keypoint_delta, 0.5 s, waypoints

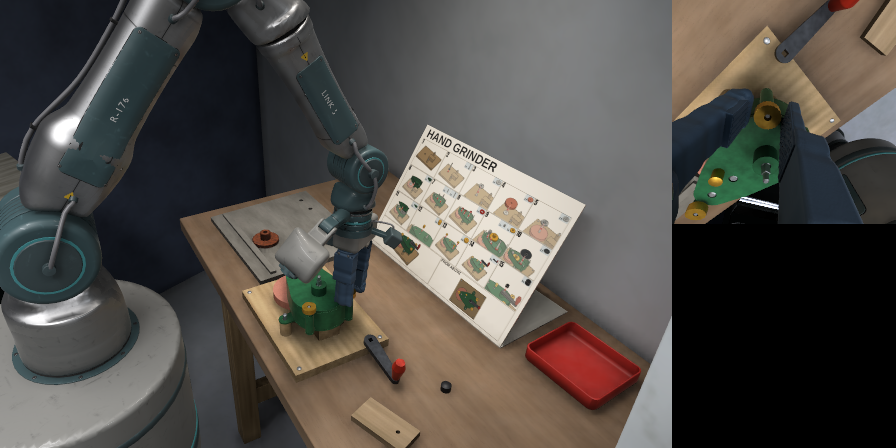R 21 647 781, -7 99 -11, -48 -13 -87, 31. Base. Camera 759, 0 54 84, 100 -1 0

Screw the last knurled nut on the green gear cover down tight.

R497500504493497480569502515 B500500500
